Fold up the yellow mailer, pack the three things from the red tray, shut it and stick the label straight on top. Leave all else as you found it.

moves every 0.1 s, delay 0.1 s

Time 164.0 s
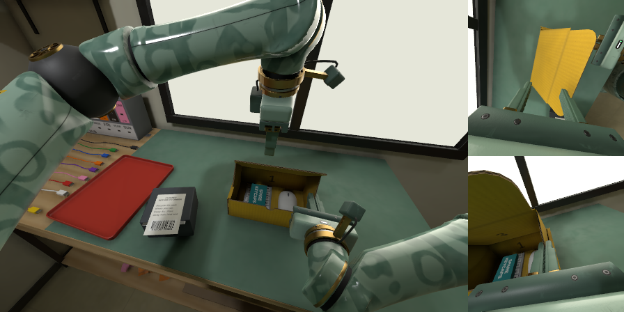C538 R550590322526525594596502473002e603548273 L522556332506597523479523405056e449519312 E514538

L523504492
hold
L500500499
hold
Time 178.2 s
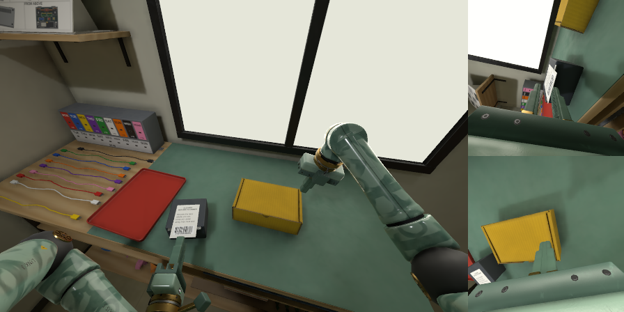C538 R557612346482598512595520476000e586583274 L463625310498506600500600494022e404595287 E514538

L498508512e500503496
L499502514e498496503
L499499515500500500500e498494505
L499499513e499495504
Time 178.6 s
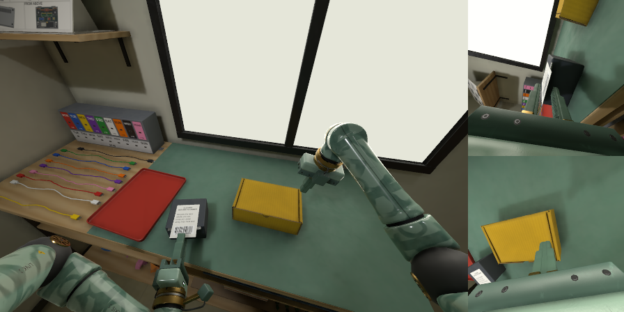C538 R557612346482598512595520476000e586583274 L462628316495504600501600497022e404597285 E514538

hold
hold
L500499500500500500478
hold
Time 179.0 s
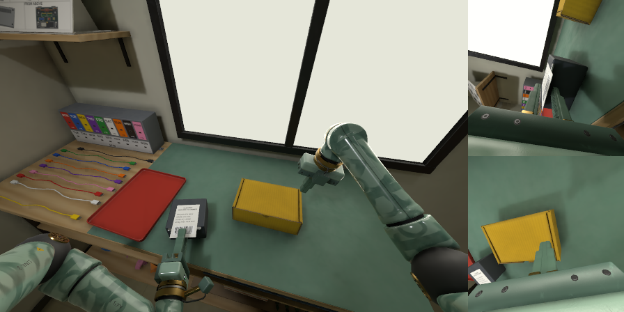C538 R557612346482598512595520476000e586583274 L462628318495503600501600497022e404595286 E514538

hold
L500500499
hold
hold
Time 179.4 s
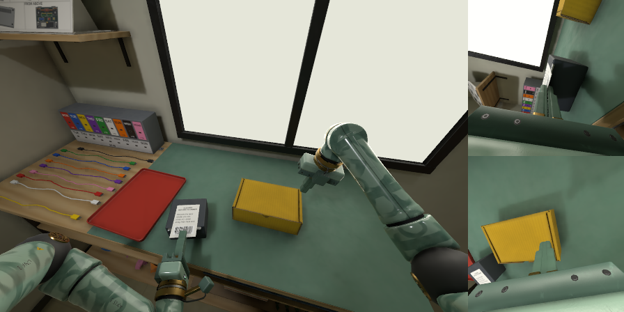C538 R557612346482598512595520476000e586583274 L462628318495503600500600497000e404595286 E514538

hold
hold
L500500495
L500499491
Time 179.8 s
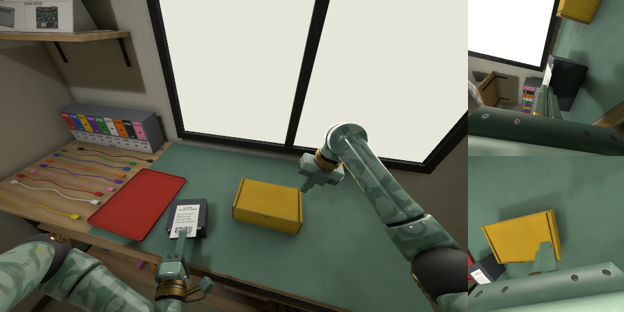C538 R557612346482598512595520476000e586583274 L462628318495503600500600497000e404595286 E514538

L501499489
L501497489e496506488
L501491487e494506486
L502485485e494505487
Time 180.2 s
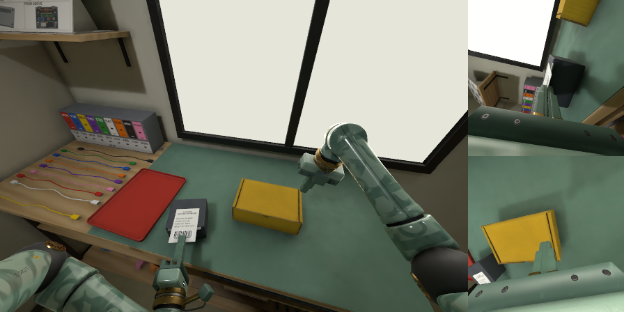C538 R557613346482598512595520476000e586583274 L462627313495504600501600496000e403598283 E514538

L504477491499500500500e494503490
L506473496e495502493
L504481498499500500500
hold
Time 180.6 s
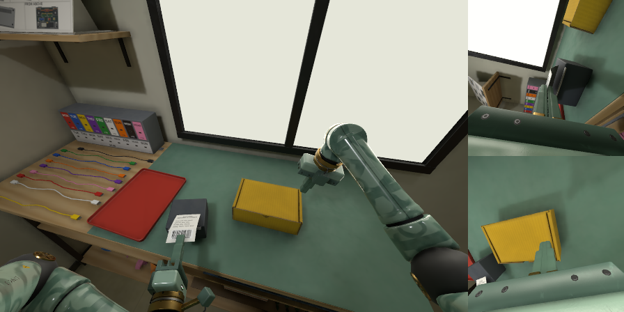C538 R557613346482598512595520476000e586583274 L464618310495505600501600495000e401599278 E514538

L500499500
hold
hold
hold
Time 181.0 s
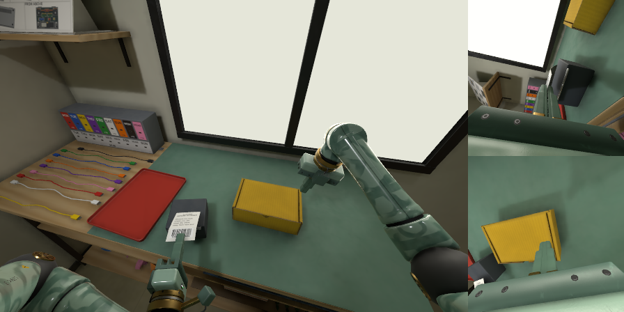C538 R557613346482598512595520476000e586583274 L464617310495506600501600494000e400599278 E514538

hold
L501500500
hold
L500500500
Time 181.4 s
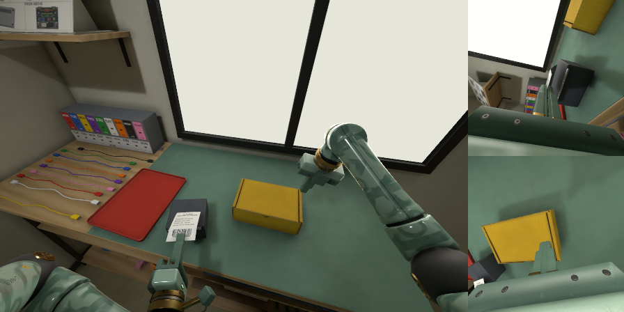C538 R557613346482598512595520476000e586583274 L465617310495506600501600494000e401599278 E514538

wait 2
L512498513500511500500e497484519
L524495526499521501500
L529494532499525502500
L529494531499526502500
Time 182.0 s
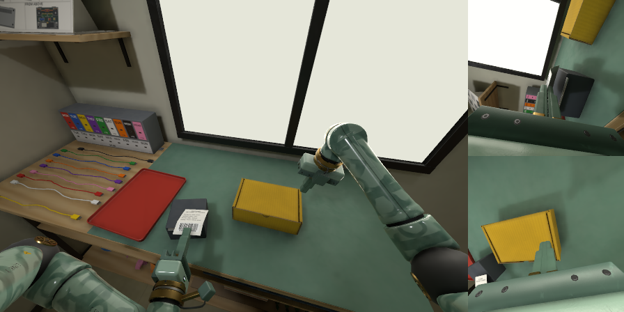C538 R557612346482598512595520476000e587583274 L469616316509506599499600494000e400592286 E514538

L528494530499526501500
L527494530498525501500e495453522
L528494530498525502500e493460513
L528495529499526502500e493466508
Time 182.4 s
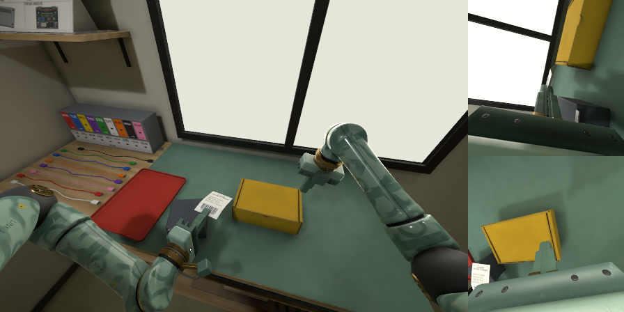C538 R557612346482598512595520476000e586583274 L482614330545508589495600494000e399572301 E514538

L528495527499526501500e495474505
L527495524499526501500e497481504
L525496520499526502500e500487504
L523498516499526502500e507490507
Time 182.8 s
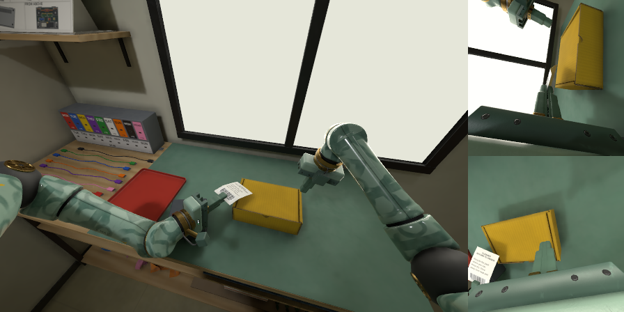C538 R557613346482598512595520476000e586583274 L494612342575510566491600495000e397561303 E514538

L523500513499525502500
L522501511499525502500
L522501510498525502500e530490518
L522501509498525502500e536493518
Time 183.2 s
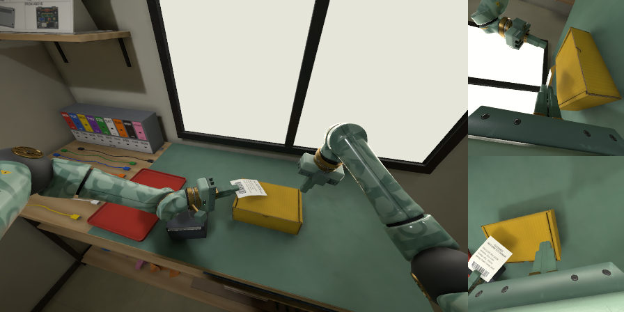C538 R557613346482598512595520476000e586583274 L504612348593513534487599498000e404556308 E514538

L522501507499525502500e542498517
L522501507499525502500e548503515
L521502507498524502500
L520502507498522502500
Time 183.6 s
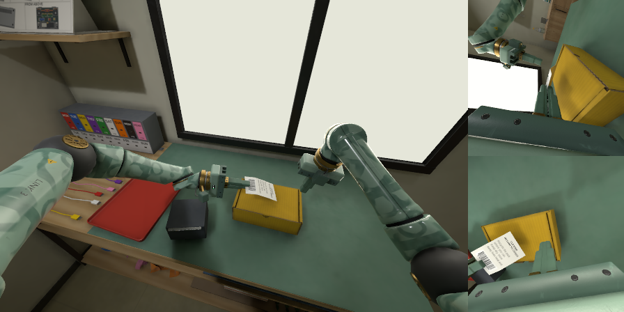C538 R557613346482598512595520476000e586583274 L513612352599516496485599502000e422555316 E514538

L513500504499515501500
hold
hold
L499499500500499500500
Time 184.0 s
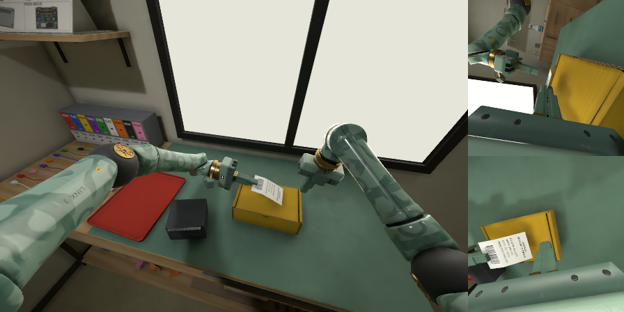C538 R557613346482598512595520476000e586583274 L519613354595517474483598504000e438561317 E514538

hold
L500501500
L503506499501500503500
R498500500 L506511498502500506500
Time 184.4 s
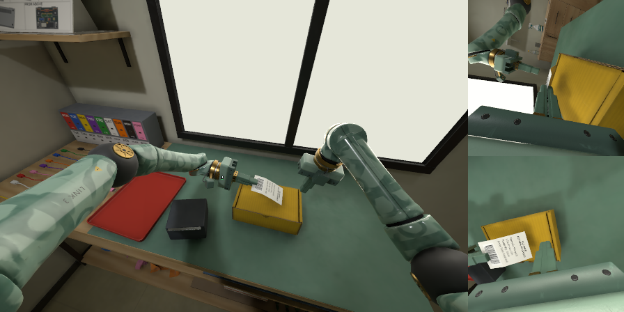C538 R557613346482598512595520476000e586583274 L519613354595517474483598504000e438561317 E514538

R494502500 L505512498502500505500
R490504500 L501511499
R487506500 L498510500
R486506500 L498508500
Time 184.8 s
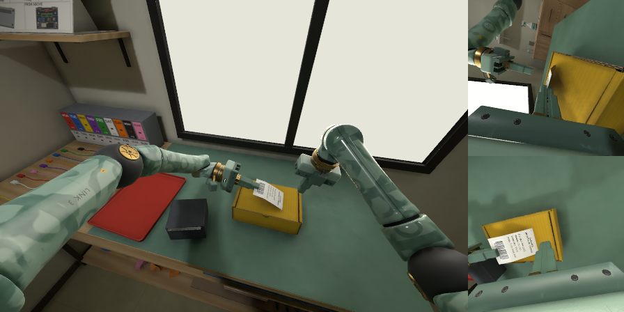C538 R554614347482598512595520476000e585583275 L521618354594524474477597506000e440562317 E514538

R486506499 L498508501
R486506499e489506500 L497509500
R486506500 L497508500
R486506501 L497508500499500499500
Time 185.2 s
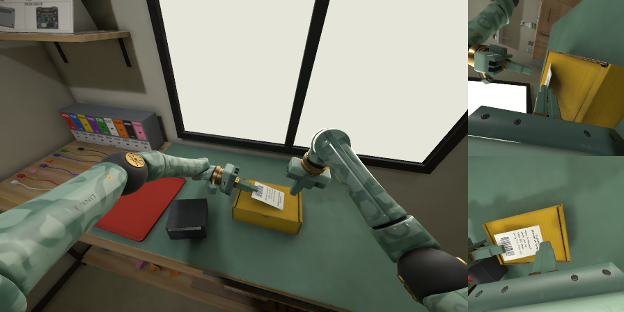C538 R548617347482598511595520476000e581585275 L520622354594524475477597506000e442566316 E514538

R486510501 L498506500
R486514501 L499504500
R489516501
R492516501 L500500500
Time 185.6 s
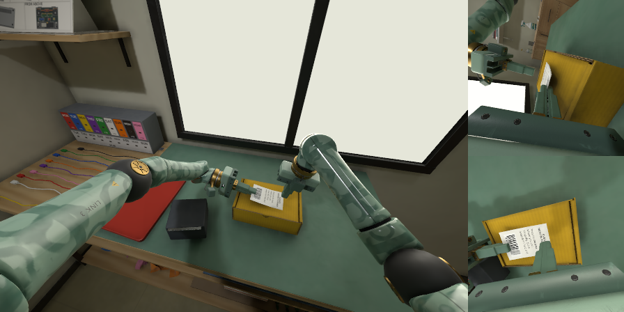C538 R542621347482598511595520476000e577587275 L519625354594523474478597505000e444570315 E514538

R496514500
R499512500 L500500499500500500510
R500507500
hold
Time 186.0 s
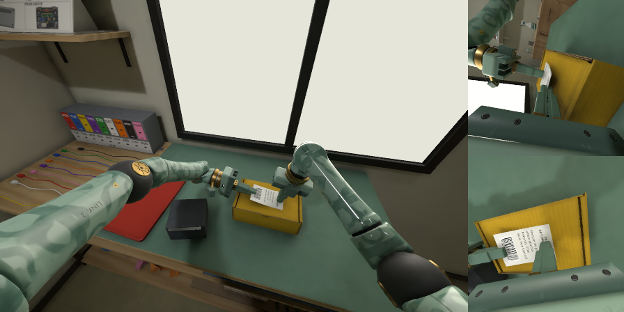C538 R540628348482598511595520476000e574589275 L519625354594523474478597505000e444570315 E514538

R500503499 L499501500500500500500
hold
hold
hold
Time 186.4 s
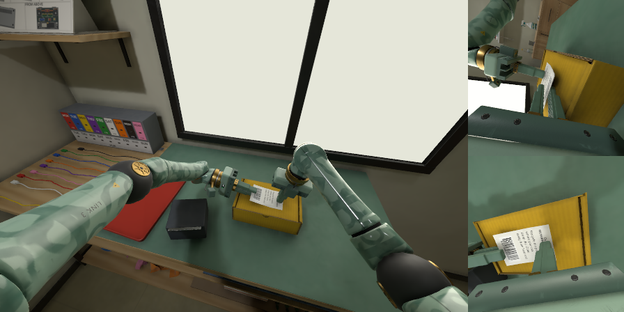C538 R540628348482598512595520476000e574589275 L519625355594522475479598505010e444570315 E514538

L492498502
R500502499 L483495504
R500498500 L476487507500497501500
R498493500 L476479507500494500506
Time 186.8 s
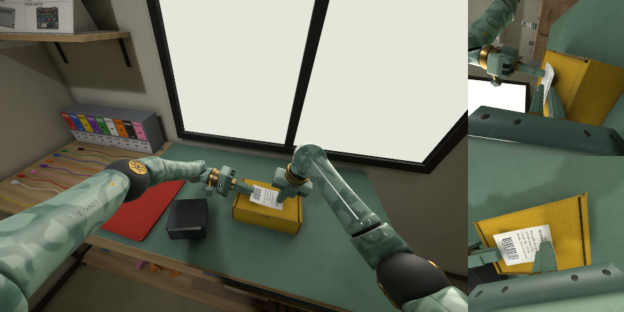C538 R540628348482598512595520476000e574589275 L515624355594522475478597505010e441569315 E514538

R493489501 L475474505500489500500
R487489503 L472472502500484500500
R481493504 L470473500500480500500e439467488
R479497505 L472477498500479500500e440480480
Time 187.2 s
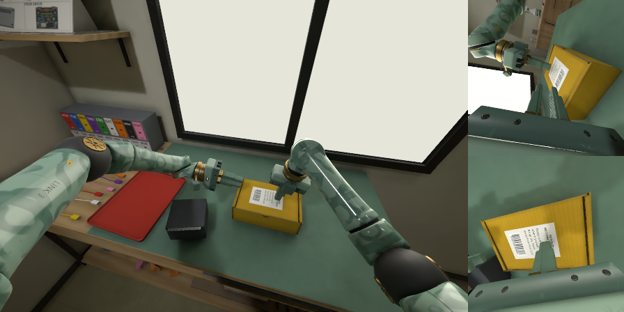C538 R537624348482598511595520476000e572587276 L504614358597523491478597502016e422554316 E514538

R482502504 L478482497500483500500
R489506502 L485487497500488500500
R496511501 L493494498500493500500
R500512500 L498498499
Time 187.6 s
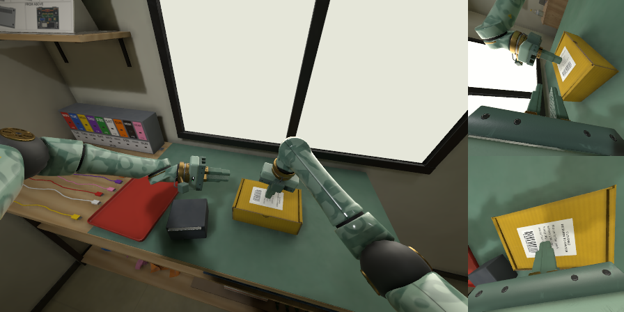C538 R530625350482598511595520476000e567585278 L494606357596523517478597496016e402548309 E514538

R501508500
hold
R498496500
R495489501
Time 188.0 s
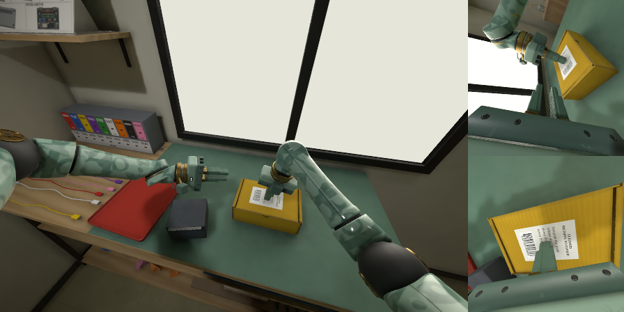C538 R530628351482598512595520476000e567586278 L494606357596522519478597496016e401548308 E514538

R483487504
R474491506
R475500506
R484507504
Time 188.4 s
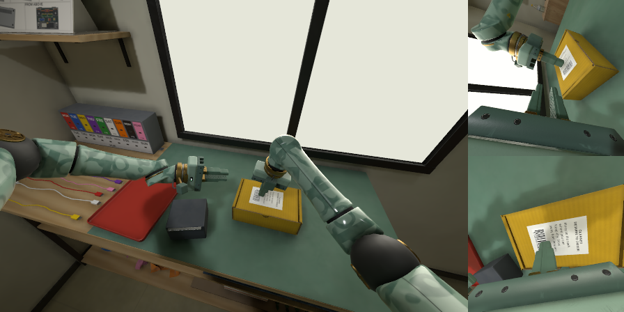C538 R523624352482598511595520476000e562582280 L494606357596522518478597496016e401548308 E514538

R493510501
R500511499501500500500
R501508499
R501503499
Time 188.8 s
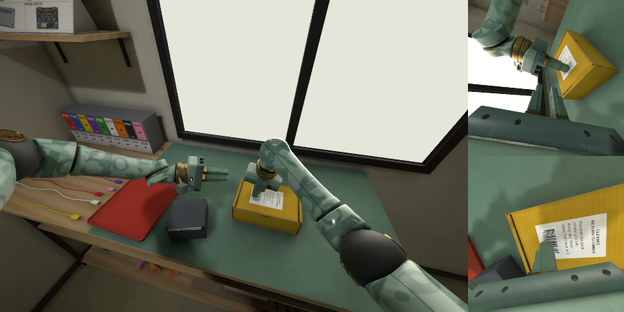C538 R519628353482598512595520476000e558582281 L494606357596522518478597496016e401548308 E514538

R502495499
R504484498500500500510
R511477495501500499508
R520478492501501499506
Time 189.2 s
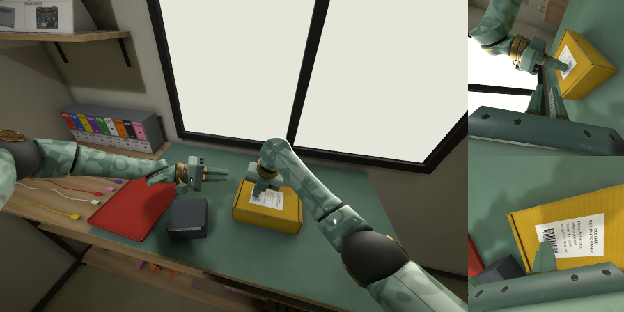C538 R520625353482598512595520476009e559582281 L494606357596522518478597495016e401548307 E514538

R528482488501501499500
R534484486502500498515
R537484485502500498500
R537484484502500498509
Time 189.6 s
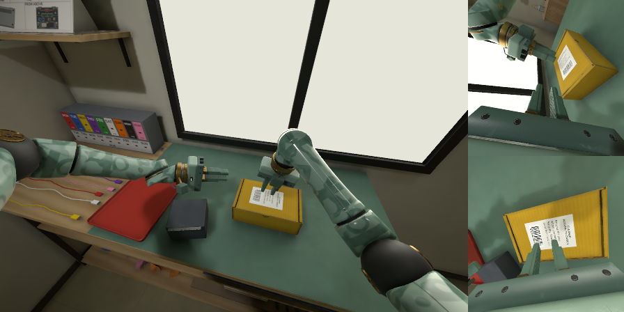C538 R531617348484598515595519476023e569585278 L494606357596522518478597495016e401548308 E514538

R537484484502500498500
R537484485502501499508
R537484485502501499500
R535485485502500498500
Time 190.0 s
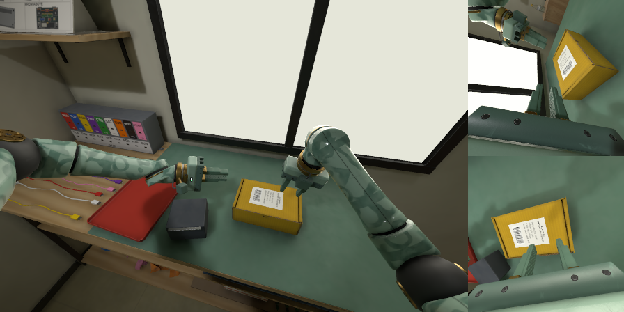C538 R547610342487597519595518476040e584587273 L494606357596522518478597495016e401548308 E514538

R523490490
R508496496
hold
hold
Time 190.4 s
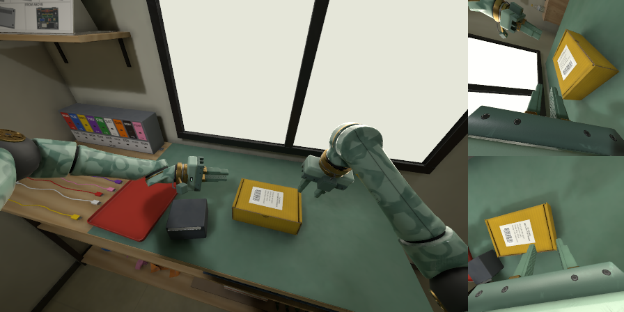C538 R556606338488597521596517476040e592586269 L494606357596522518478597496016e400548308 E514538

R503498496500500500530 L496497498500500500540
R506497492 L492495497500500500540
R506496490 L490494496500500500539
R506496490 L491495496
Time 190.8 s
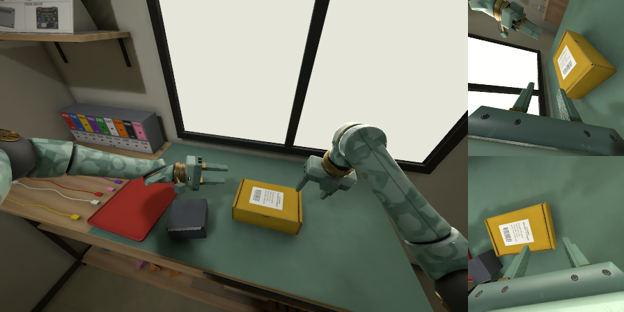C538 R558605337488597521596517476070e594586268 L492605357596522518478597495056e399547307 E514538

R506496491 L491495497
R506496491e507500496 L491495497
R504497494
L498499499
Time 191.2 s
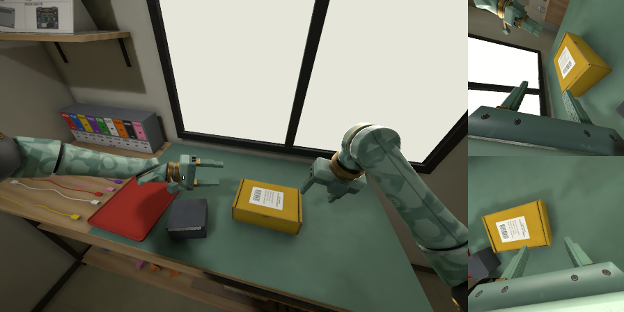C538 R560603333488597521596517476070e598585266 L488603355596522518478597495070e396545305 E514538

hold
hold
hold
hold
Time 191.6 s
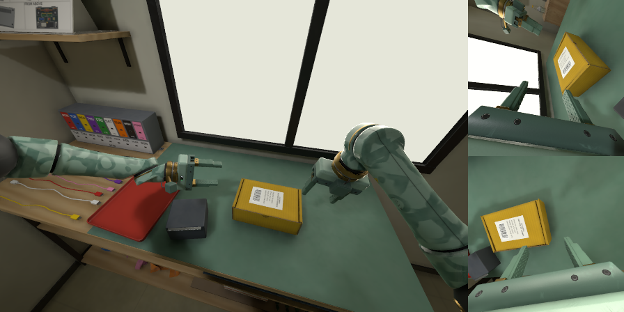C538 R561603332488597521596517476070e599585265 L487603355596522518478597495070e395545304 E514538

hold
hold
hold
hold
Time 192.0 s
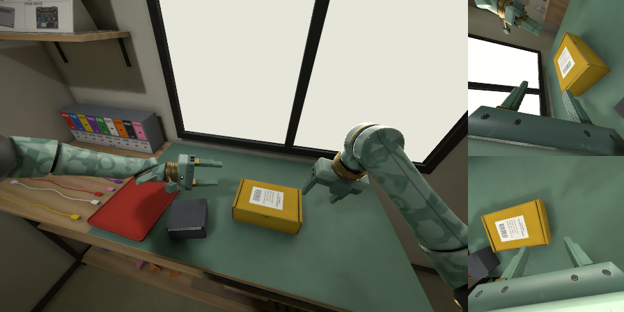C538 R561603332488597521596517476070e599585266 L487603355596522518478597495070e395545304 E514538

hold
hold
hold
hold
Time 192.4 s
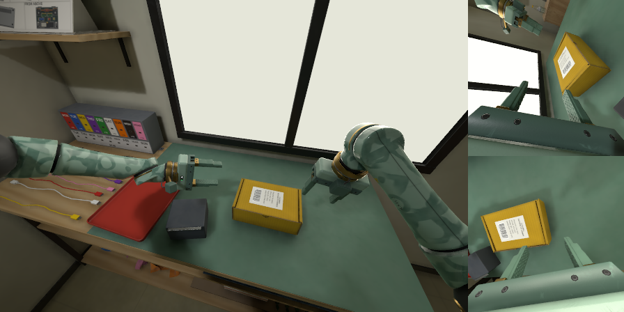C538 R561603332488597521596517476070e599585266 L487603355596522518478597495070e395545304 E514538

done
